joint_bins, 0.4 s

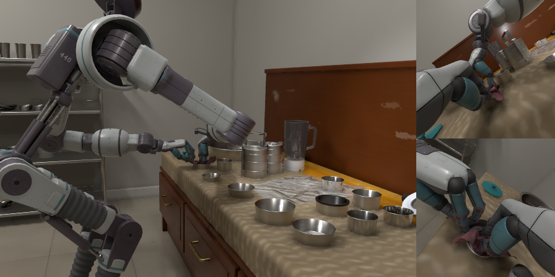R joints 93 17 -78 83 65 -51 -5, 731 179 584, -5 2 -100, 39 92 0, 0, tips 20 41 152, 30 56 153, 6 55 151. L joints 28 43 -22 117 -4 -17 41, 664 198 603, 59 -24 -77, -71 30 -63, 0, tips 17 -59 149, 31 -61 154, 5 -65 155. Torso joints 287. Base. Camera -407 -1282 1012, 62 77 -16, 78 -62 1

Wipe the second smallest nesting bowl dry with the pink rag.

128 128 125 134 122 128 137 0 128 128 128 128 128 128 128 128 128 128 128 128 128 128 128 128 0 128 128 128 128 128 128 128 128 128 128 128 128 128
